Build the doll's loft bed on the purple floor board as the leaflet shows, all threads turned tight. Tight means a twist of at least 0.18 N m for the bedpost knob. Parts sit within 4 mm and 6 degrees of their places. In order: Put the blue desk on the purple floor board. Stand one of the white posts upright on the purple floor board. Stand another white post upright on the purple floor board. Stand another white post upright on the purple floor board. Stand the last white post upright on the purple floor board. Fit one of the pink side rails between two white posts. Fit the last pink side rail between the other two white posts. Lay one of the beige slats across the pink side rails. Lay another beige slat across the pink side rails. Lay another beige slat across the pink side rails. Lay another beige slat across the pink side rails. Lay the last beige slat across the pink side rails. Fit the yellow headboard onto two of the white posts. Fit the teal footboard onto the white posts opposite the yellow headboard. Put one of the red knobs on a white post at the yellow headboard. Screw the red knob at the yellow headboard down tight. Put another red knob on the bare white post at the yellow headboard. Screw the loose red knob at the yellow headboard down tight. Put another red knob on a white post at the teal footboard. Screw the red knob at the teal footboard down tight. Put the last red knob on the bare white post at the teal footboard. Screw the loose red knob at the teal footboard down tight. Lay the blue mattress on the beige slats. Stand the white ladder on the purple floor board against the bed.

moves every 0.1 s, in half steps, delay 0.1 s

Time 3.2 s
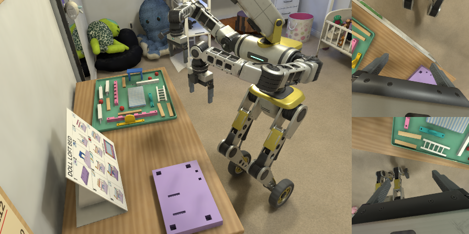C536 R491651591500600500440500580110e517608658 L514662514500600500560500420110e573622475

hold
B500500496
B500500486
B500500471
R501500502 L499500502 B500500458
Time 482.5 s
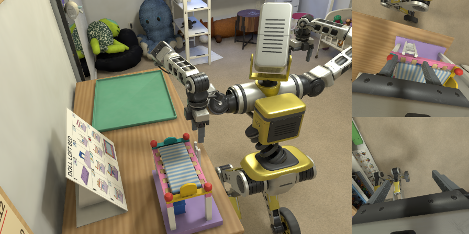C536 R649671594500600500597500523110e700628544 L506662448497600498523499403065e478609515

L500476500
hold
L500500500
hold
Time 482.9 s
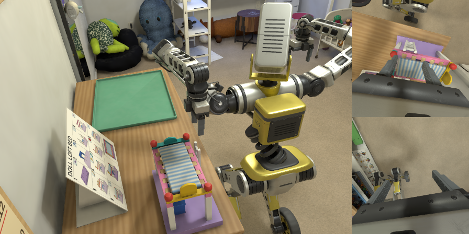C536 R649671594500600500597500523110e700628544 L506653448497600498523499403065e480608515

hold
hold
hold
hold
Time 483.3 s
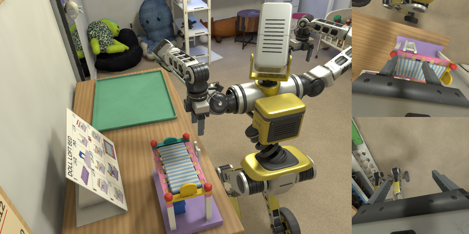C536 R649671594500600500597500523110e700628544 L506653448497600499523499403065e480608515

hold
hold
hold
hold
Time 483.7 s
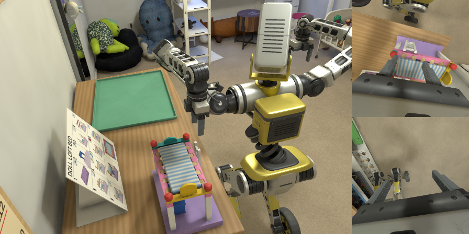C536 R649671594500600500597500523110e700628544 L506653448497600499523499403065e480608515

done
